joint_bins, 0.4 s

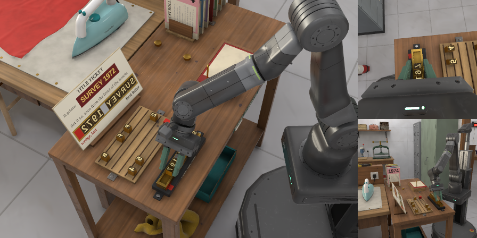R joints -7 30 92 37 43 104, 555 104 61, 27 45 -85, 86 -51 0, 32. Torso joints 361. Base. Camera 533 726 1124, -1 -60 -80, -100 2 -1

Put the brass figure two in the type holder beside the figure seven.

154 128 115 125 152 114 74 128 128 128 128
